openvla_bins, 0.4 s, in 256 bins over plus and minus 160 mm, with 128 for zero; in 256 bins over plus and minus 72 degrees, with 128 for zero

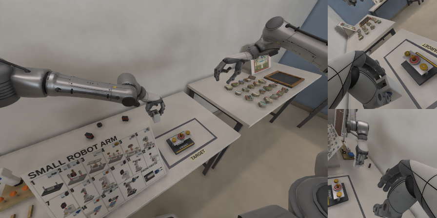R 307 -152 607, -23 82 53, -93 -34 12, 38, tips 14 23 134, 25 78 135, 7 77 136, -11 43 72. L -45 26 648, 2 74 67, -90 31 -32, 31, tips 15 -27 134, 26 -74 135, 7 -75 135, -11 -47 60. Base. Camera 638, 0 -75 -66

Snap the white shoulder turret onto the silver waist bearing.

128 128 128 128 128 128 93 128 128 128 128 128 128 128 128 128 128 128 128 149 128 119 128 106 108 41 128 128 129 128 128 128 128 128 128 128 128 128 128 128 128
